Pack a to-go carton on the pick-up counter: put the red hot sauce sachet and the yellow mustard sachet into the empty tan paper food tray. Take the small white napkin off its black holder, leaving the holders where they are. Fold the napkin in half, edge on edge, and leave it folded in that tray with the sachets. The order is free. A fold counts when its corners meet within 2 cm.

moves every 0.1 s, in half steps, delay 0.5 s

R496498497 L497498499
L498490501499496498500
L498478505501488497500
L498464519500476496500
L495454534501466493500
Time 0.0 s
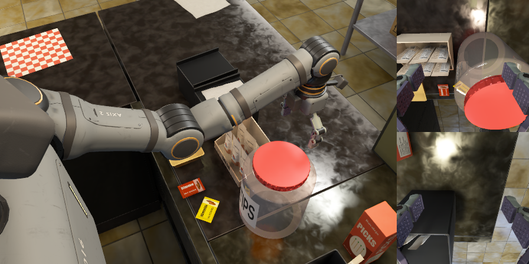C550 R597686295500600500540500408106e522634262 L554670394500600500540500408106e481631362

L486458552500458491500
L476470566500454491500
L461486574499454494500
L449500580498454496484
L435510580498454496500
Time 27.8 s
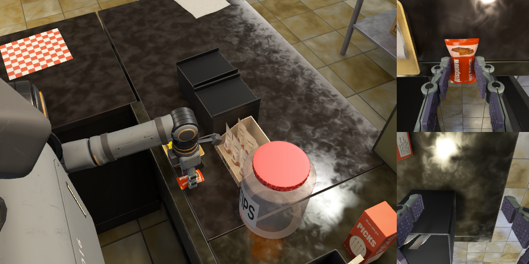C550 R597686295500600500540500408106e523634262 L483713389500600500541500409034e405658364

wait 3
L496486505
L490474512
L485454532501500502500
L480440553
L479432578500500504500
L478432594
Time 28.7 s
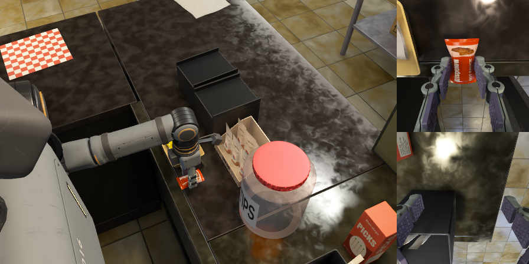C550 R597686295500600500540500408106e523634262 L483714390500600500541500409034e405658364

L480442607
L480458609
L482502597500502500500
L483550576501502497500
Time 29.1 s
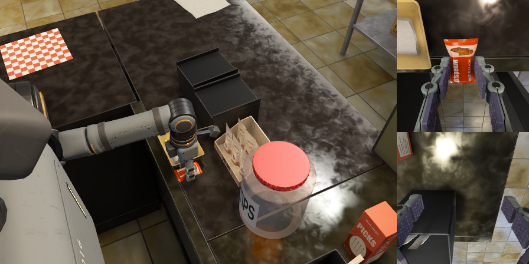C550 R597686295500600500540500408106e523634262 L481707394500600500541501409034e402653372

L488588547
L492602524501500497500
L495594507501500497500
L496578497
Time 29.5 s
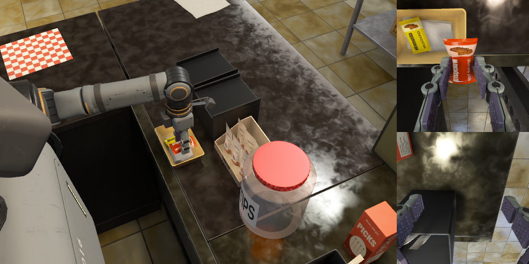C550 R597686295500600500540500408106e523634262 L478698411498600500541501409034e400638390

L496554493504500498500
L498536492504500498518
L497518495
L498508496
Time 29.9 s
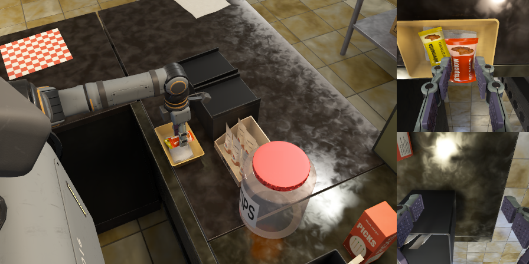C550 R597686295500600500540500408106e523634262 L476711423499600499540499408034e404643387

hold
hold
hold
hold
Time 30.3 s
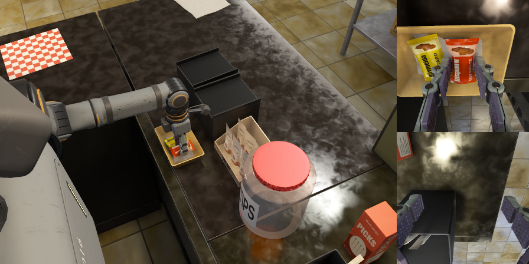C550 R597686295500600500540500408106e523634262 L476720422500600500540500408034e406647383

hold
hold
hold
L498496496
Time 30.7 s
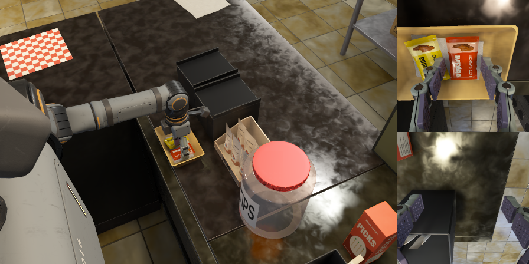C550 R597686295500600500540500408106e523634262 L476721422500600500540500408052e406647383

hold
hold
L499496498
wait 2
L499484498
L498466496500500500505
L498432496
L499406498500500500540
L499386498500500500539
L499384498498500501540
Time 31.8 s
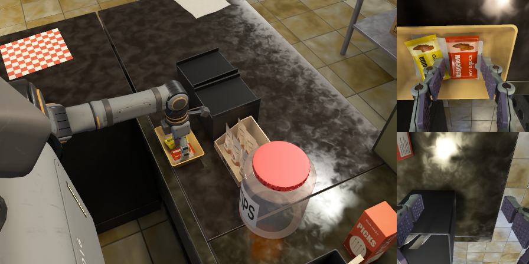C550 R597686295500600500540500408106e523634262 L476721422500600500540500408052e406647383

L498402496498500501530
L498430496
L498460496
hold
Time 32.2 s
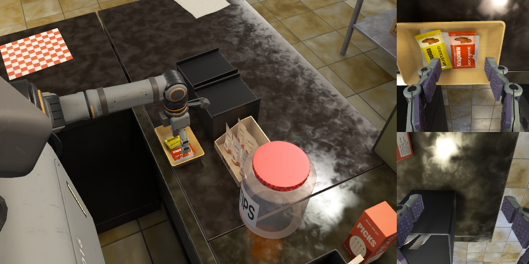C550 R597686295500600500540500408106e523634262 L476708422501600501540500408076e401639389

hold
hold
hold
hold
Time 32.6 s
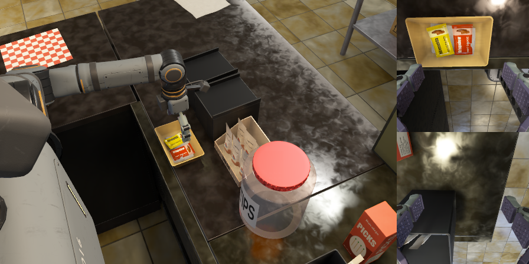C550 R597686295500600500540500408106e523634262 L476695422500600500540500408106e399629396

hold
hold
hold
hold
L496496497
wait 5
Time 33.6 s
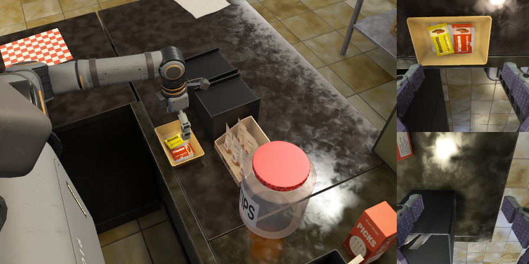C550 R597686295500600500540500408106e523634262 L476694422500600500540500408106e398628397

hold
hold
hold
hold
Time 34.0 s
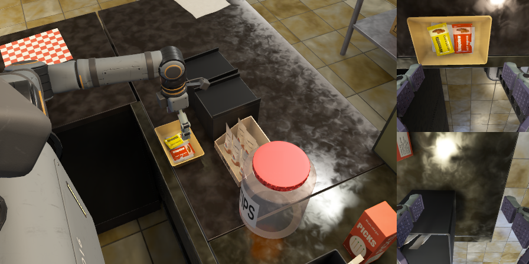C550 R597686295500600500540500408106e523634262 L476694422500600500540500408106e398627397

hold
hold
hold
hold
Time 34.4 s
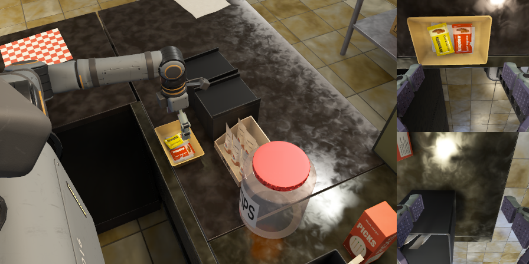C550 R597686295500600500540500408106e523634262 L476694422500600500540500408106e398627397

done
